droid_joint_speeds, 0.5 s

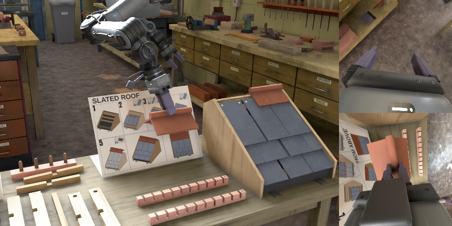R joints -59 3 90 103 -77 -15 6, -102 -648 241, 31 -27 -91, 1 -96 29, 21. L joints -3 74 -38 101 -15 -2 -147, 428 383 140, 55 -38 -74, -75 -61 -25, 94. Torso joints 545. Base. Camera -598 -1732 671, 39 85 -35, 91 -41 1

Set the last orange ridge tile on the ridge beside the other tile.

[-0.21, 0.26, -0.08, 0.60, -0.06, -0.01, 0.90, 1.00, 0.00, 0.00, 0.00, 0.00, 0.00, 0.00, 0.00, 0.00, -0.001, 0.000, 0.000, 0.000]
